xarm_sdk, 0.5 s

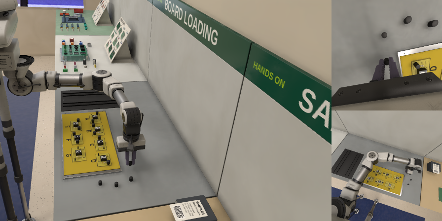R 670 -401 896, 0 0 -100, -100 0 0, 14. Base. Camera 439 -1419 1729, 30 82 -48, 95 -29 9
arm.set_servo_cartesian([670.3, -401.5, 896.3, -179.9, 0.0, -89.9])
arm.set_gripper_position(105)
base.move(0.0, 0.0, 0.0)

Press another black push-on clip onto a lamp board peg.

arm.set_servo_cartesian([588.4, -329.9, 924.4, -180.1, 0.1, -89.9])
arm.set_gripper_position(0)
base.move(0.0, -0.1, 0.0)
